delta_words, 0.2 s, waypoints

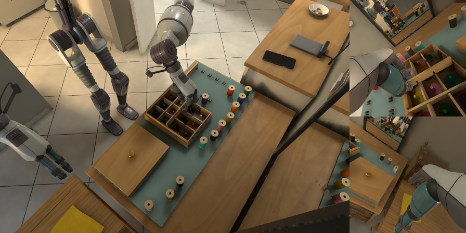R -397 646 246, 0 100 0, 79 0 -61, 119, tips 21 -14 152, 30 130 154, 6 130 155. L 41 813 575, 6 100 -2, -79 6 62, 0, tips 22 -48 152, 30 -67 154, 6 -68 154. Camera 899, -1 85 52, 100 1 0

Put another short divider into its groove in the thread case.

R right 0t500500500i500500500 L right 1 down 18 away 1 tipaway 0t502479491i499515494m500509495
